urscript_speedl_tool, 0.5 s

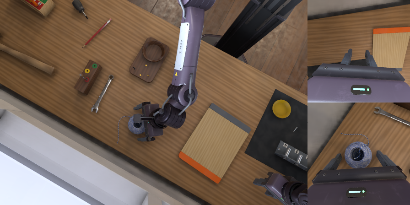R -47 803 20, -54 84 -9, -14 2 99, 110. L 372 702 -192, -12 98 -13, -74 0 67, 41. Base. Camera 838, 1 99 13, 100 -1 0

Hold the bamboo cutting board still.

speedl(in_tool([-0.001, -0.001, 0.012, 0.00, 0.00, 0.00]), a=5) # right
rq_move(21) # right
speedl(in_tool([0.000, 0.000, 0.000, 0.00, 0.00, 0.00]), a=5) # left
rq_move(161) # left
set_base([0.000, 0.000, 0.000])
